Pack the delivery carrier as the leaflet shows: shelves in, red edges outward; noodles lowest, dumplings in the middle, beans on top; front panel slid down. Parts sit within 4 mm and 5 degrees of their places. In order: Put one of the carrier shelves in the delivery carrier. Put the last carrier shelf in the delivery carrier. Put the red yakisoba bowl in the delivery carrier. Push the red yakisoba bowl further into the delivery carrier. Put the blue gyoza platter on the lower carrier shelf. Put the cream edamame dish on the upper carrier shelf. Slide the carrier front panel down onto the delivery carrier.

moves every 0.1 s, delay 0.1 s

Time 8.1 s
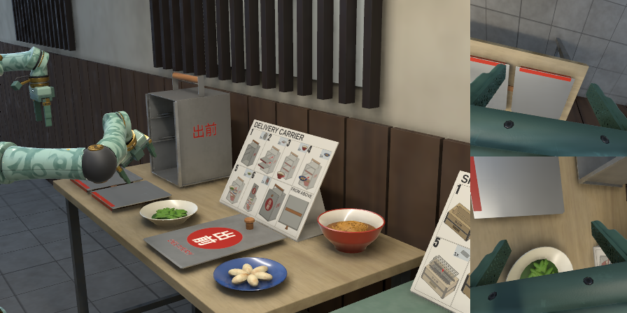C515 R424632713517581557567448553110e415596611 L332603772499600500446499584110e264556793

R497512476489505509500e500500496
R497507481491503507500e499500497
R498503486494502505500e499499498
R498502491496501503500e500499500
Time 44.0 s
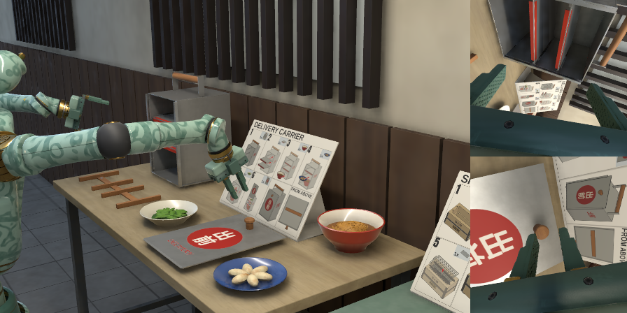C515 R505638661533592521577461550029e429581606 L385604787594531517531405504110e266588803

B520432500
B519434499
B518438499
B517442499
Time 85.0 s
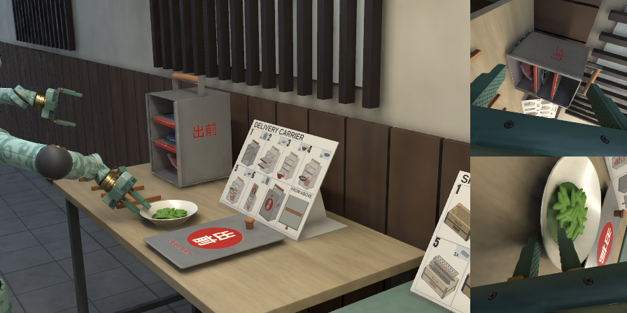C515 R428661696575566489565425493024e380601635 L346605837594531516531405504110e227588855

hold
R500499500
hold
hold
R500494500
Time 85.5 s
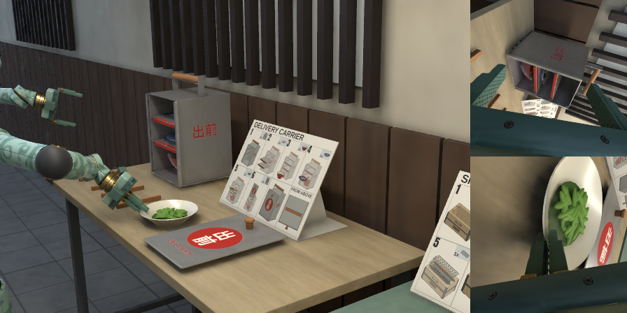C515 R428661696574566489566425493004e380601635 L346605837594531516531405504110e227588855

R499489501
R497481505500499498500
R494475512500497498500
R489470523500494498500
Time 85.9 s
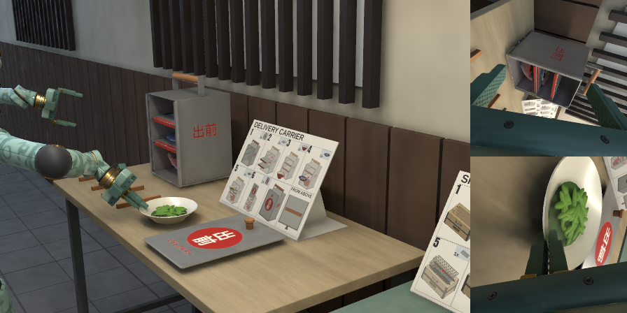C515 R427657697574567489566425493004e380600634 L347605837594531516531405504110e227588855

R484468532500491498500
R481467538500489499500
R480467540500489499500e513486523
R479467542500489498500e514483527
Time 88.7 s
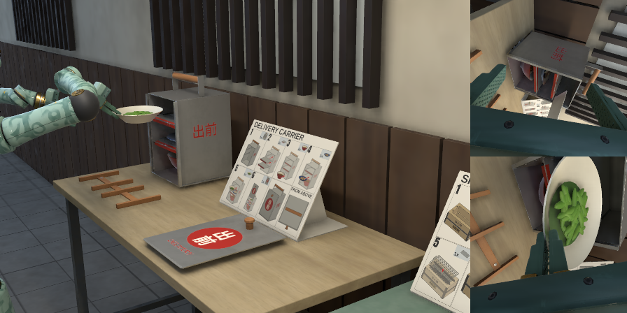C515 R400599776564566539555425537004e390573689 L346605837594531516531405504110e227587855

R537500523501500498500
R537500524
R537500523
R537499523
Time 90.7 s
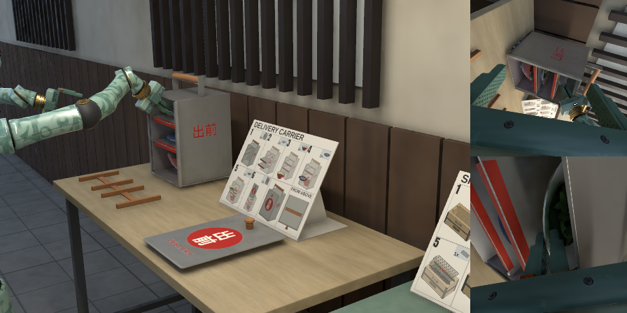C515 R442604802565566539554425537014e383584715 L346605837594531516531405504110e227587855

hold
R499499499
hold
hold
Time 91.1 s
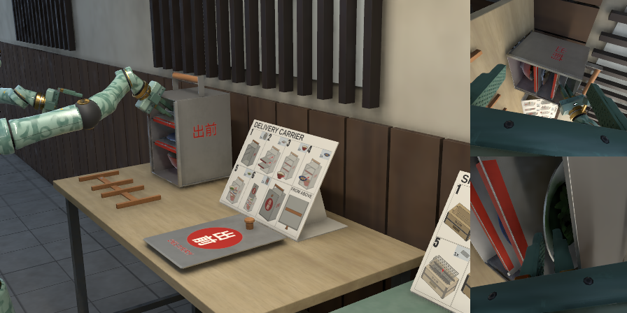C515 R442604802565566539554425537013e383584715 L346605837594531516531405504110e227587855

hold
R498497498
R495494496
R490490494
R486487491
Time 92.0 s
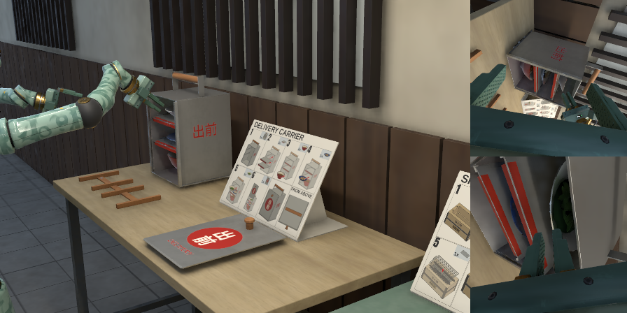C515 R431597796565565539554424537013e387582707 L346605837594531516531405504110e227587855

R487506466496500506500e508496471
R499515461495501508500
R508523456494501510500
R513528454493500511500
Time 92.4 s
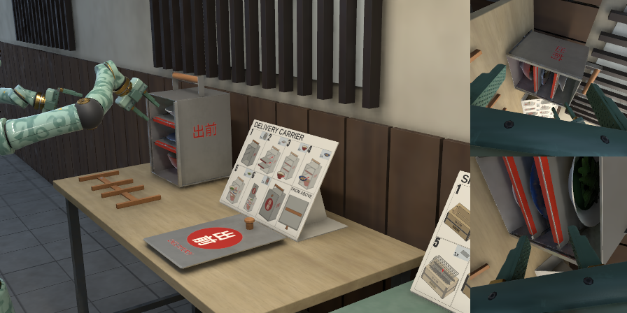C515 R427601781560572535560431540052e390580695 L346604837594531516531405504110e227587855

R516529453493500512500
R516529453493500512500
R515528453493500511500
R515528453493500511500
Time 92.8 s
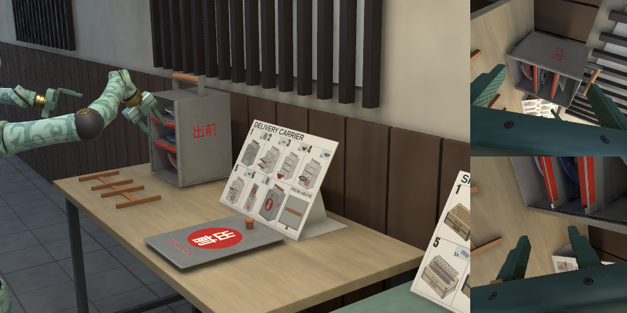C515 R434613761547584528570446546052e393585680 L346605837594531516531405504110e227587855

R515528453493501511500
R515528453493501511500
R515527453493500511500
R515526453493500511500
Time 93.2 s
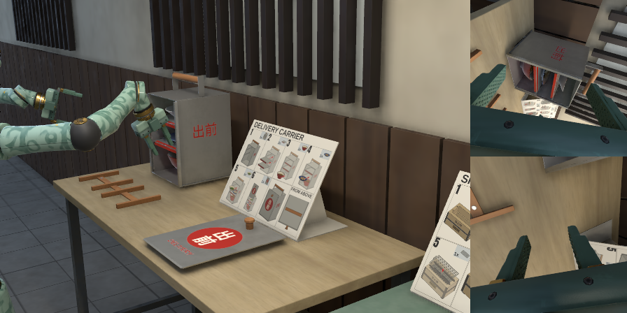C515 R440625741532593519578463550052e393590669 L346605837594531516531405504110e227587855

R514527453493500511500
R514527454493500511500
R515526454493501510500
R515526454493501510500
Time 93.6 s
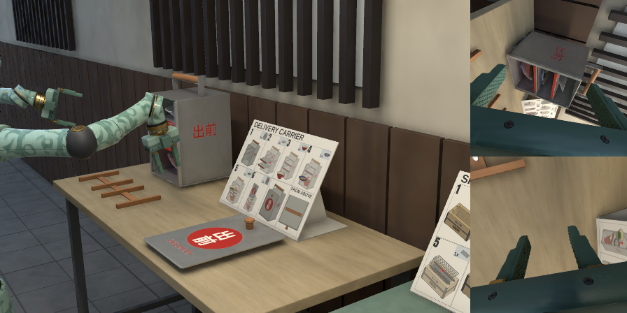C515 R446637721516598509582481553052e392594662 L346605837594531516531405504110e227587855

R514525455494500510500
R512522460494500509500
R509517469495500507500
R506511480497500504500
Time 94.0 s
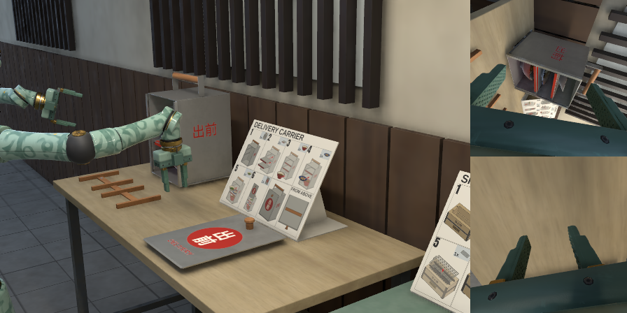C515 R451647703502600501584498554052e392598661 L346605837594531516531405504110e227587855

R503505490498500502500
hold
hold
hold
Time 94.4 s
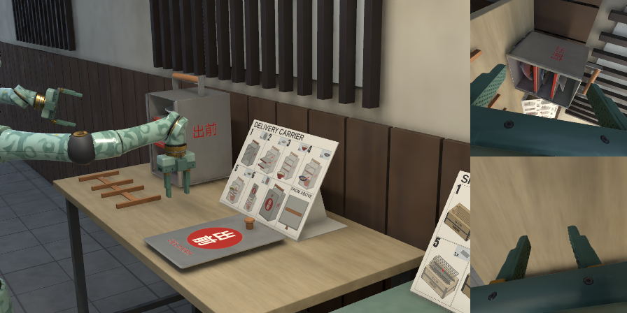C515 R453649699499600499584502554052e392599663 L346605837594531516531405504110e227587855

hold
hold
B502495500
B506484500
B510473501
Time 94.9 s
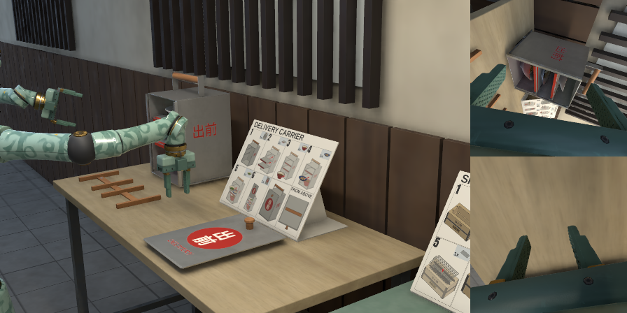C515 R453649699499600498584502554052e393599662 L347605837594531516531405504110e228587854

B514463501
B517454501
B520447501
B522442501
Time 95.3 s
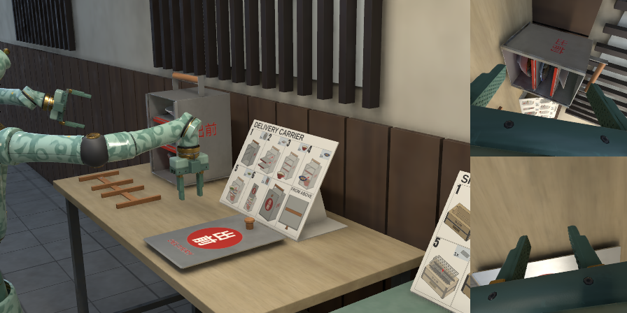C515 R466649690499600498584502554052e405599653 L359605828594531516531405504110e240587845

B523439501
B522440501
B521443500
B520448500
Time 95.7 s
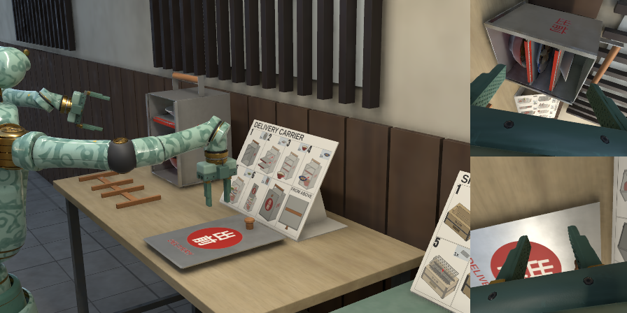C515 R487649674499600499584502554052e427599637 L381605811594531517531405504110e261587828

B517454501
B514463501
B510473500
B506485500
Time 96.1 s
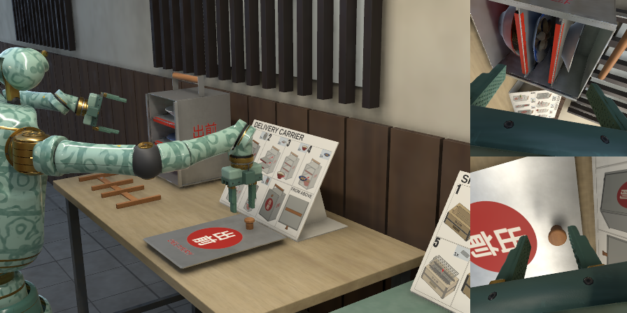C515 R504649662499600499584502555052e443599625 L397605798593531517531405504110e278587816

hold
hold
hold
hold
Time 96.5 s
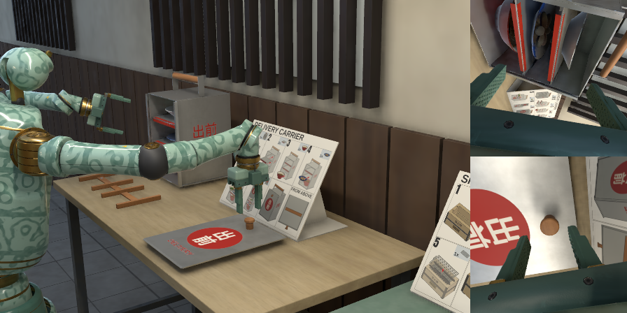C515 R507649660499600499584502555052e447599623 L400605797594531517531405504110e281587813

hold
hold
R500505501
R500511501
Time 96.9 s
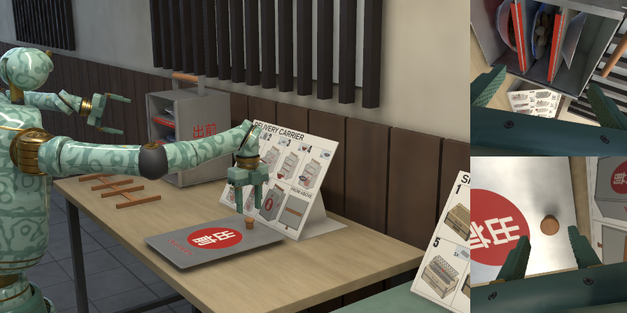C515 R507649660499600499584502555052e447599622 L400605796594531517531405504110e281587813

R500518501
R500520502500500499500
R500520501
R500518500
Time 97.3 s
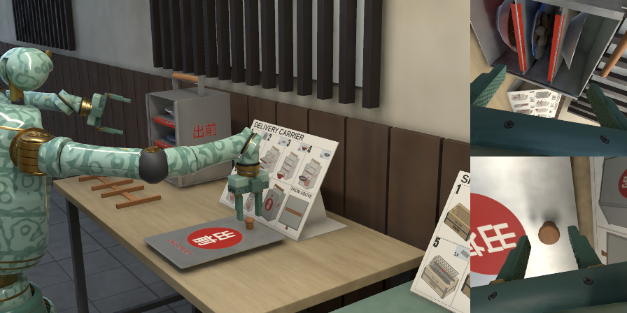C515 R507656660499600498584502555052e447602623 L400605796594531517531405504110e281587813

R500514499
R500509500
R499504500
hold
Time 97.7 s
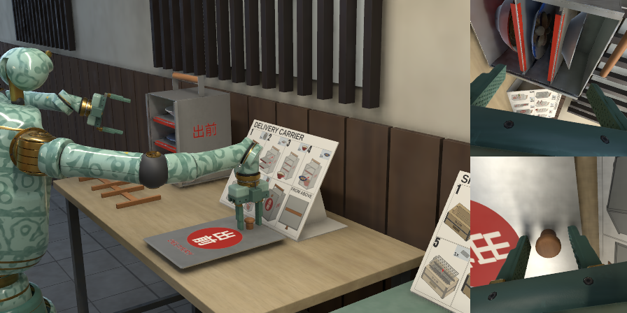C515 R508662660499600498584501555052e446605624 L400605796594531517531405504110e281587813

hold
hold
R500499500500500500460
R500499500500500500460
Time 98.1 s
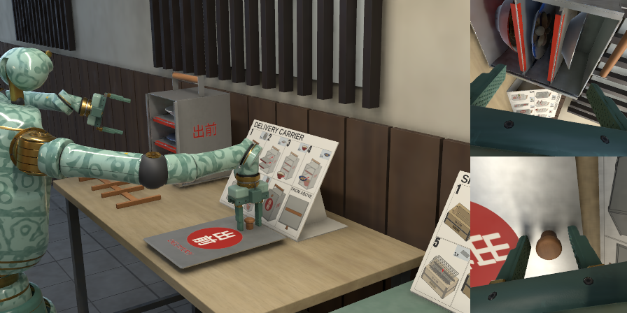C515 R507663660500600498584501555050e446605623 L400605796594531517531405504110e281587813

R500500500500500500465
hold
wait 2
R500494500
R500487500
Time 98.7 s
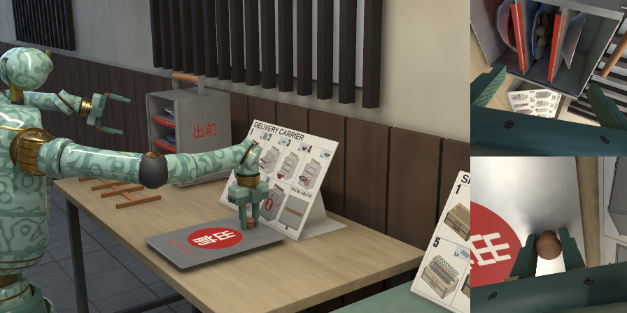C515 R507663660499600498584501555029e446605624 L400605796594531517531405504110e281587813

R499477500
R497468501500500500500
R495462506501500499500
R491460513503500496500
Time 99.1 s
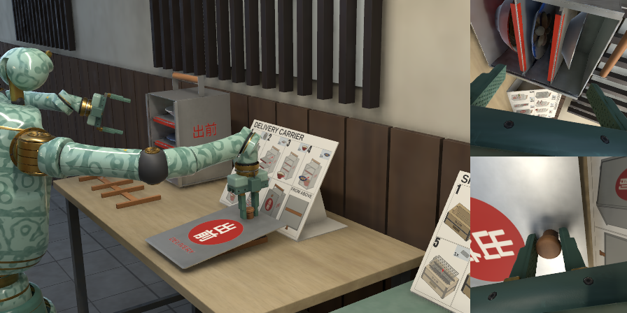C515 R507652661501600499584499554029e446602622 L400605796594531517531405504110e281587813

R486458521504500494500
R483456527506500492500
R481456530507500491500
R481456531507500490500e498483494
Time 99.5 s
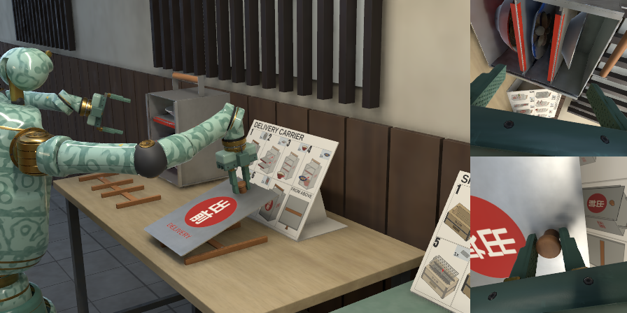C515 R502635671513599507583485553029e446596617 L400605796594531517531405504110e281587813

R481456531506499490500
R481455531506499490500
R480455531507499490500
R480455531507500490500
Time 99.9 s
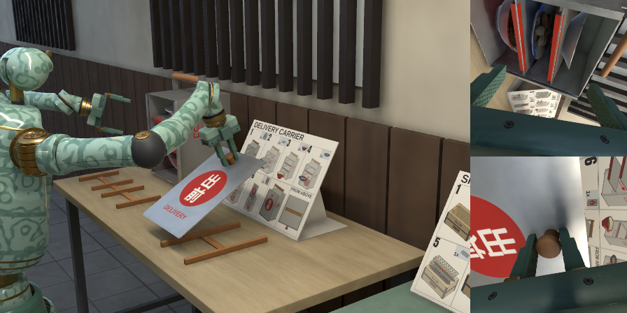C515 R495617684529594517579466551029e445589616 L400605797594531517531405504110e281587813

R481456530507500490500
R481456530507499490500
R481455530506499489500
R480454530506500489500
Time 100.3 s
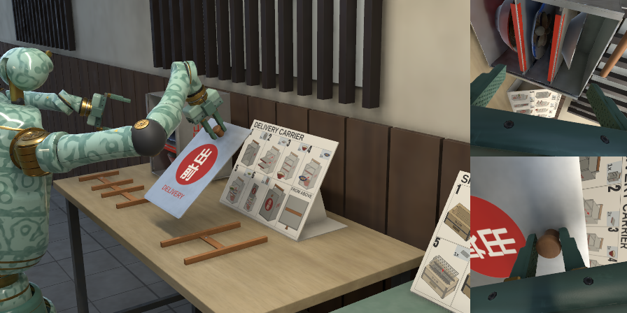C515 R487599697544586527572449547029e445583619 L400605796594531517531405504110e281587813

R480454530507500489500
R480455530507499490500
R481455529507500490500
R480455530507500489500
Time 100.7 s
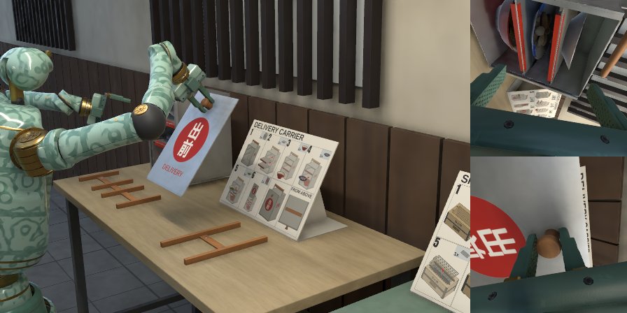C515 R479580711557574535562433541029e445574627 L400605796594531517531405504110e281587813

R480455530507500489500
R480455529506499489500
R480454529507499489500
R479454529507500489500
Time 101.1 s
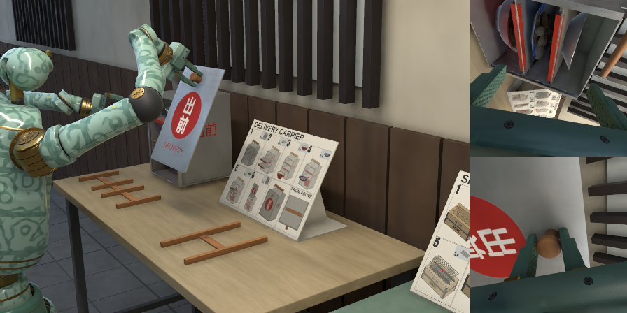C515 R472561724568560542550420533029e442565638 L400605797594531517531405504110e281587813

R479454529507500489500
R479454529507500489500
R479453529507500489500
R479454529507500489500
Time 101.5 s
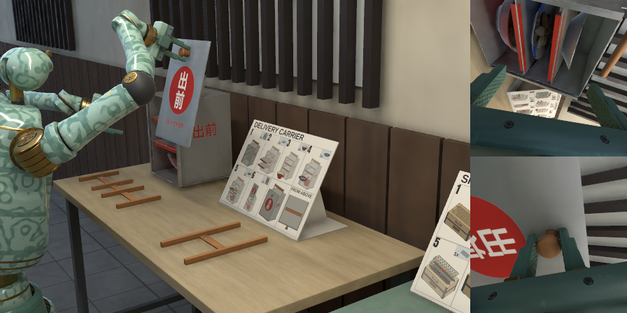C515 R463541737577544547536410524029e436556650 L400605797594531517531405504110e281587813

R479454529507499488500
R480454529507499488500
R480455527507500489500
R481459524507500490500
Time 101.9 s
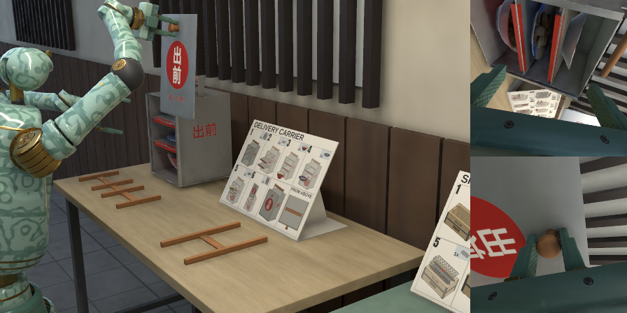C515 R455522750582525551521403515029e427549663 L400605797594531517531405504110e281587813

R485469518505500492500
R490479512503500494500
R496489505
hold
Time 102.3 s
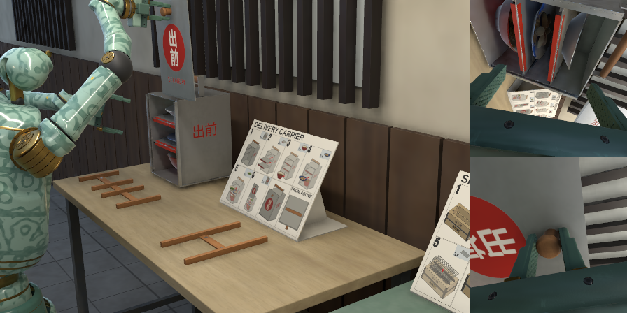C515 R450511757585514552511401509029e419544671 L400605797594531517531405504110e281587813

hold
hold
R499498499501500499500
hold
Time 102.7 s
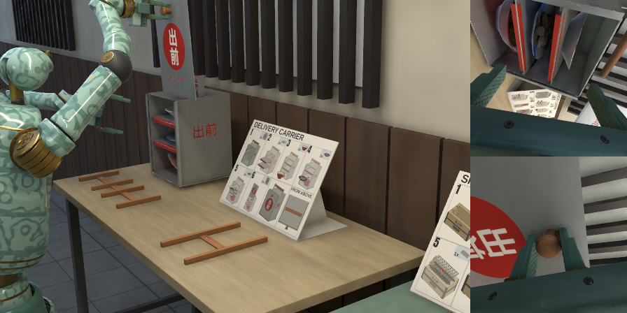C515 R450510757584514552511401509029e418544672 L400605797594531517531405504110e281587813

B500502500
B500510500
B501522500
B501534500
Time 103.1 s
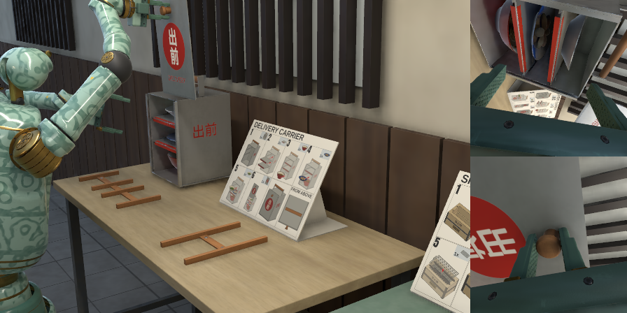C515 R449510758585513552510401508029e417544673 L399604798593531517531405504110e280587815

B501542500
B501547500
B501550500
B501550500
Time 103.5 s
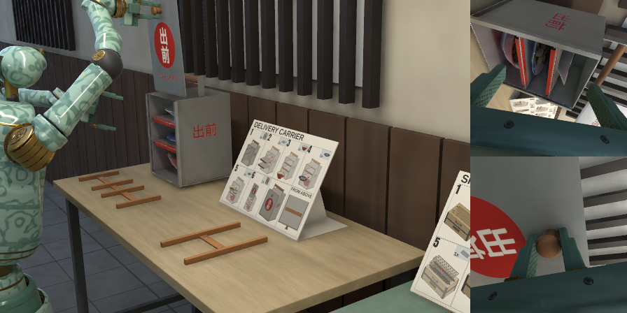C515 R439510775585513552510401508029e409544687 L389605815594531517531405504110e271587829

B501547500
B500540500
B500531500
B500520500
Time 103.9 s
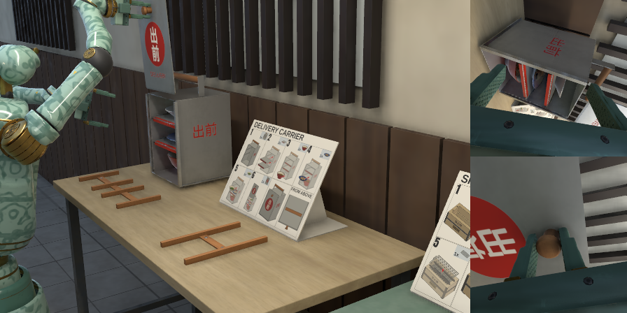C515 R429510792585513552510401508029e398544704 L379605831594531517531405504110e261587846

B500508500
hold
hold
hold
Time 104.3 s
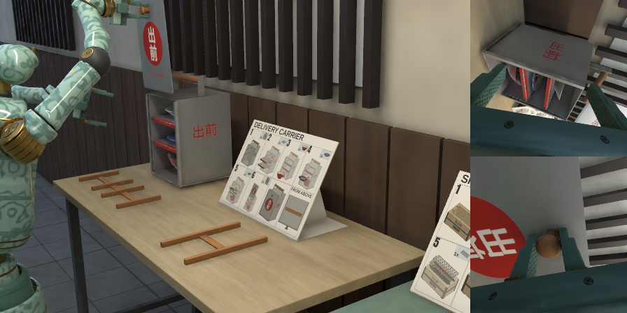C515 R428510793585513552510401508029e396544708 L378605833594531517531405504110e258587850

hold
hold
hold
hold
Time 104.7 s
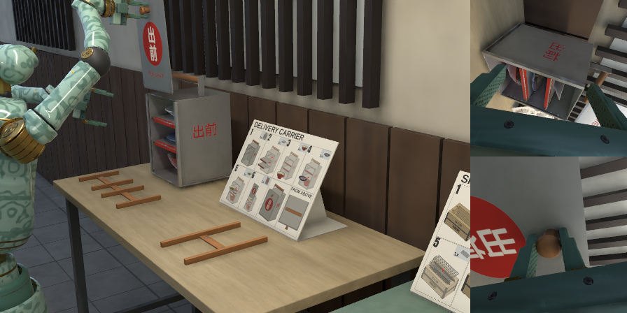C515 R427510794585513552510401508029e396544708 L378605833594531517531405504110e258587850

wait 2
R500500500
R502501501500500500500
R503502502500500501500
R503502502
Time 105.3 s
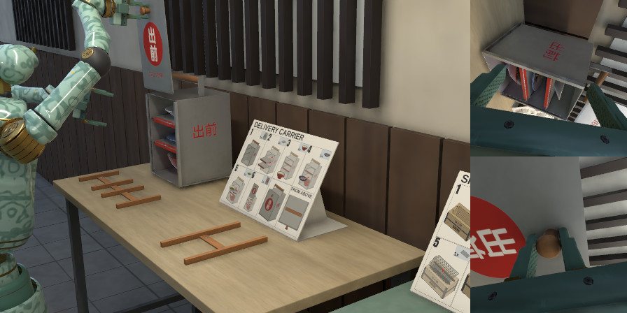C515 R428511794585513552511401508029e396544708 L378605833594531517531405504110e258587850

R502502502500500501500
R503502501
R503503502
R503503502500500501500
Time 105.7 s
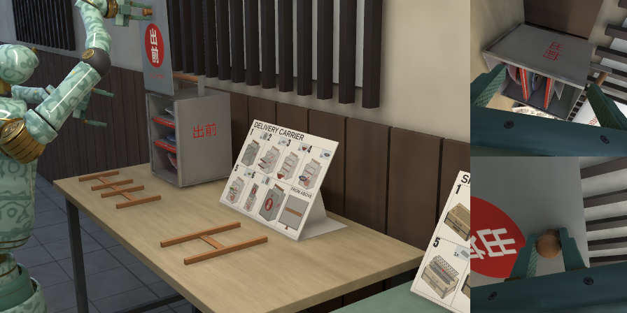C515 R430512795584515552513401509029e396545709 L378605833594531517531405504110e258587850

R503502502
R502502502500500501500
R502502502
R502503501
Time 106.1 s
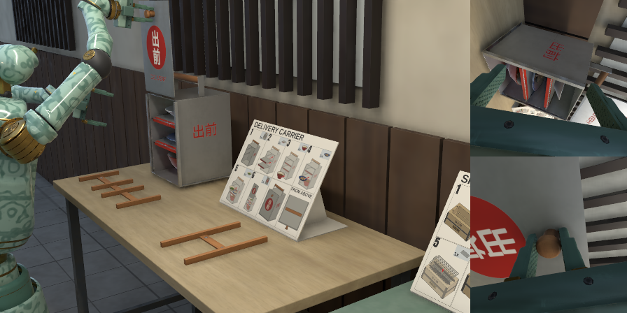C515 R431514796584517552514401509029e396546710 L378605833594531517531405504110e258587850

R501504500
R500504499500500500500
R499504499
R499505499
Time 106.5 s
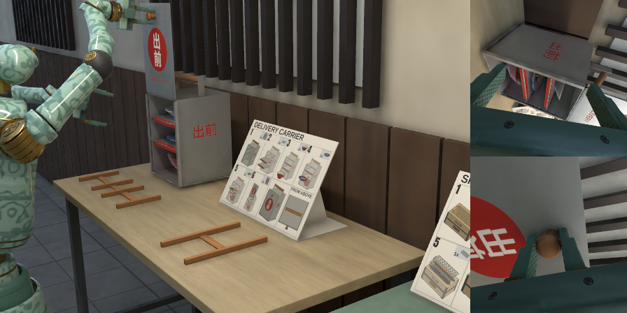C515 R432516797584517552515402509029e397547710 L378605833594531517531405504110e258587850

R499505499
R499504499
R499504499
R499504499
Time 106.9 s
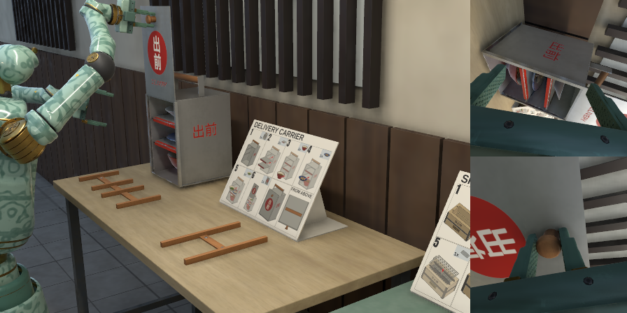C515 R432519797584518552515402509029e399548710 L378605833594531517531405504110e258587850

R499504499
R499502499
R499500499
R499499499
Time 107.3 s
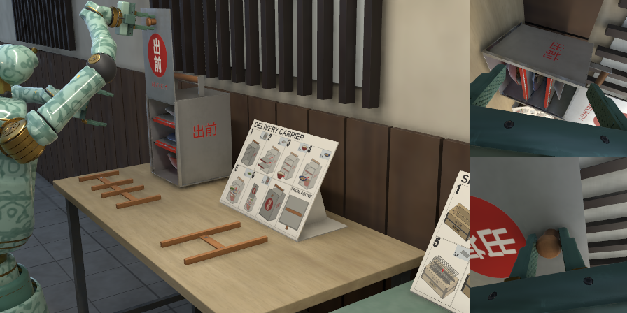C515 R432521797584517552515402509029e400549709 L378605833594531517531405504110e258587850

hold
hold
R499504499
R499512499
R500523499
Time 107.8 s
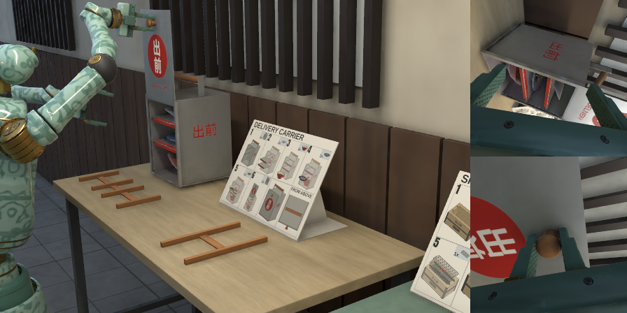C515 R432523797584517552515402509029e400549709 L378605833594531517531405504110e258587850

R500532499
R499538500
R500539500
R499539499
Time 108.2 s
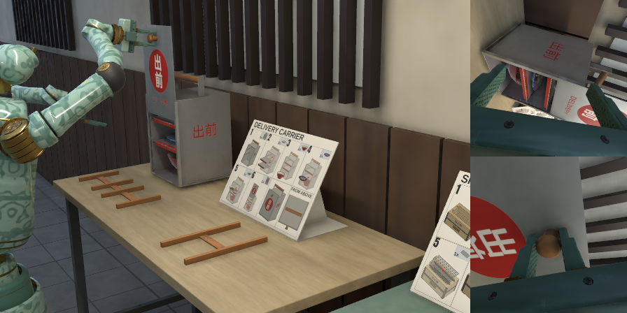C515 R432537797584517552514401509029e406556707 L378605833594531517531405504110e258587850

R499540499
R500540499
R500540500
R499539500
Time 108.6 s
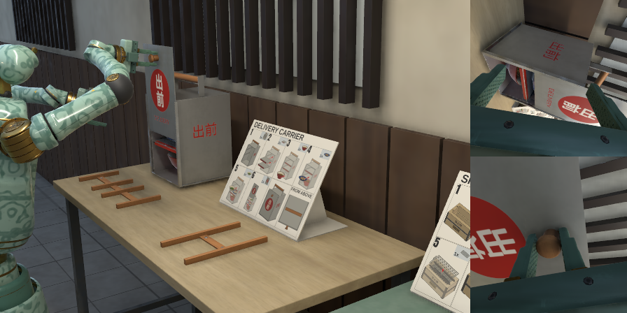C515 R432555797584517552514401509029e412564705 L378605833594531517531405504110e258587850

R499539499
R499539499
R499540500500500500500
R499540499
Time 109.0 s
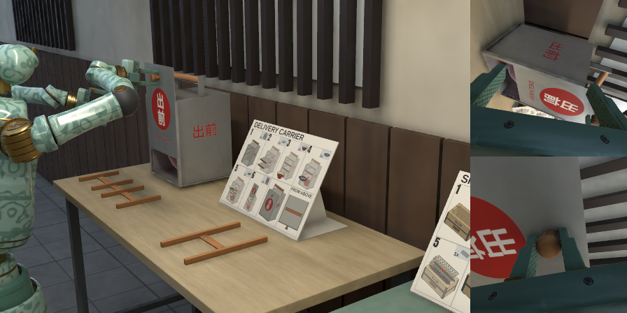C515 R432572797584517552514401509029e416573705 L378605833594531517531405504110e258587850

R499539499
R500534499501500500500
R500528499
R499519499
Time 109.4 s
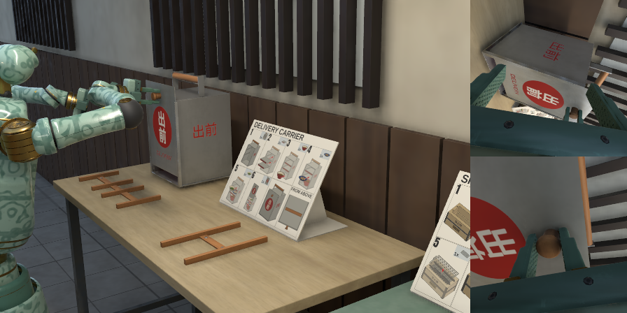C515 R432588797584516552514401508029e418583705 L378605833594531517531405504110e258587850

R499512499
R499507499
R499504499
hold
